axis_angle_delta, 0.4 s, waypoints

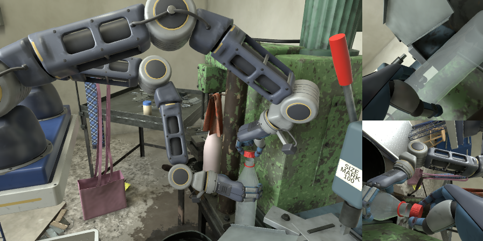R 776 -153 741, 32 30 -90, -76 64 -5, 13, tips 12 22 104, 12 59 105, 5 37 53, -8 36 47. L 793 -156 620, 95 25 -17, -26 97 0, 46, tips 12 -7 106, 18 -68 106, 4 -64 106, -11 -64 102. Camera 411 -675 1066, 28 89 -35, 96 -30 1

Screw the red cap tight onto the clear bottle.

right position: 0.0 -0.1 -0.6; gripper: 0.0; thumb: 0.2 2.3 -0.8; index: 0.4 -2.3 -0.8; middle: 0.0 0.0 0.1; ring: 0.0 0.0 0.0
left position: 0.0 0.0 0.0; gripper: 3.1; thumb: -0.2 -1.3 0.0; index: 0.0 0.3 0.0; middle: 0.1 1.1 -0.3; ring: 0.0 0.5 -0.1
